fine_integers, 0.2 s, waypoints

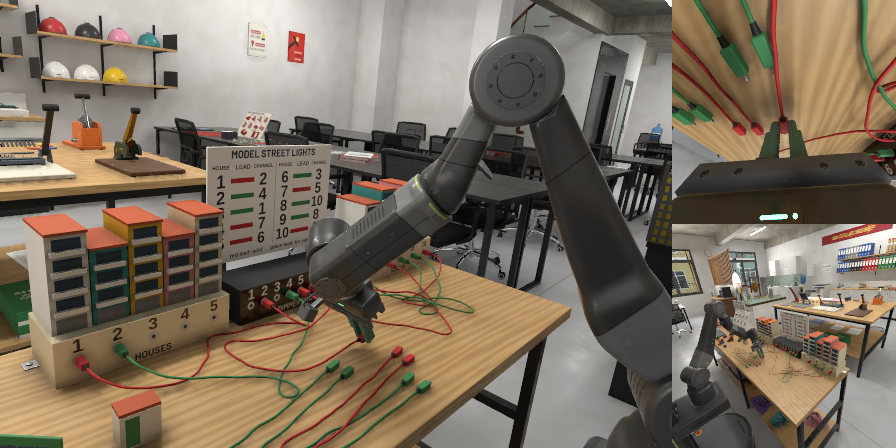R 544 30 39, 0 -50 -87, 100 -2 1, 12. Base. Camera 49 663 466, 66 -71 -26, -71 -70 8
54377,2998,3914,19468,19077,-5135,1179,0,0,0

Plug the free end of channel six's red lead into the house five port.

56338,3724,8555,16707,21137,-4404,0,-10,-7,-3
